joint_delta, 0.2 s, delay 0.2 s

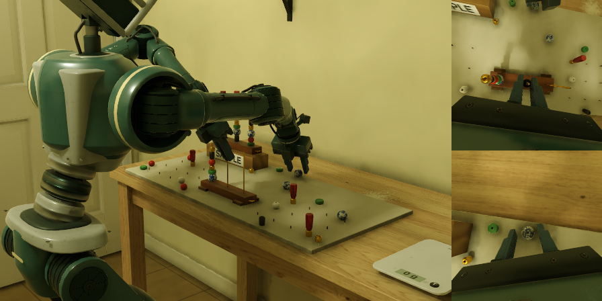R joints 86 1 -112 42 -91 44 27, 690 -13 41, 48 17 -86, 35 -93 2, 42. L joints 108 14 -112 118 -114 71 105, 422 1 129, 50 -5 -87, -10 -100 0, 15. Torso joints 325. Base. Camera -619 -1265 590, 61 75 -26, 77 -63 -1

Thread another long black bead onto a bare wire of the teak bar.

R490495500486500494493500 L418475439475392478551495 B500500500
